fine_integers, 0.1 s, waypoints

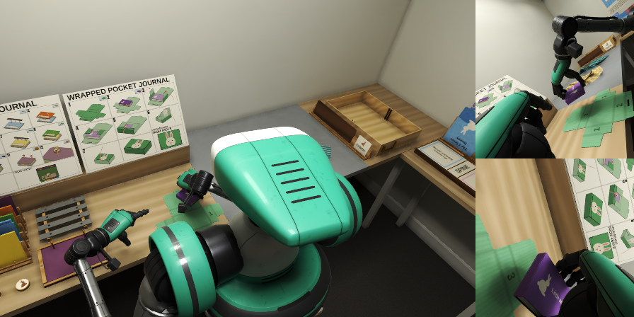R 478 -22 98, 19 -42 -89, 91 42 0, 66, tips 15 8 125, 21 89 125, 4 90 125, -13 82 122, -27 85 109. L 388 215 125, 29 -50 -81, -40 71 -58, 72, tips 15 12 123, 15 -105 124, 6 -44 75, -10 -40 66, -21 -39 60. Base. Camera -315 336 1066, 61 -42 -67, -49 -87 10
47821,-2218,9813,14627,22945,-3573,6623,1523,809,12455,2081,8911,12550,393,8953,12534,-1252,8192,12169,-2703,8518,10918,38820,21499,12496,-7309,27520,-8799,7180,1511,1228,12299,1495,-10532,12368,603,-4372,7467,-984,-3984,6626,-2137,-3879,5998,0,0,0

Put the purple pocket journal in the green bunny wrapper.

45209,-494,9261,17270,21301,-4191,5147,1627,3707,12052,2038,7155,12433,403,7806,12414,-1249,8227,12170,-2710,8520,10917,38813,21497,12489,-7292,27359,-8799,7202,1503,1196,12310,1483,-10554,12420,633,-4361,7469,-986,-3986,6664,-2116,-3878,5983,-2,20,2
